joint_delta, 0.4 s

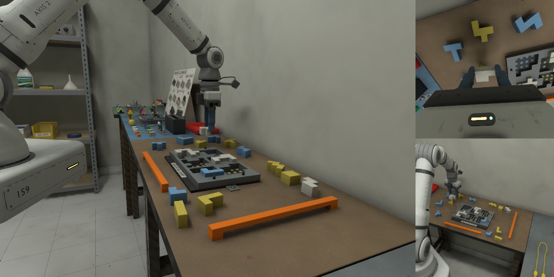R joints -39 36 94 0 50 20, 509 362 76, 1 0 -100, 33 -95 0, 46. Torso joints 437. Camera 583 -454 221, -9 97 -22, 99 10 2

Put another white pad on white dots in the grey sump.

R559467560497474065496
